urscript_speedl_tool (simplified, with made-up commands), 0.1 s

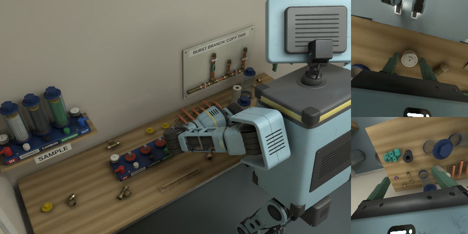R 532 921 1413, 0 100 -1, -84 -1 -53, 110. L 247 1150 1075, 0 100 0, -85 0 -53, 56. Base. Camera 1190, -1 67 75, 100 2 0

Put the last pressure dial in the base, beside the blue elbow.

right: speedl(in_tool([0.000, 0.000, 0.000, 0.00, 0.00, 0.00]), a=5)
right: rq_move(0)
left: speedl(in_tool([-0.002, -0.005, 0.018, 0.00, 0.00, 0.00]), a=5)
left: rq_move(126)
set_base([0.000, 0.000, 0.00])
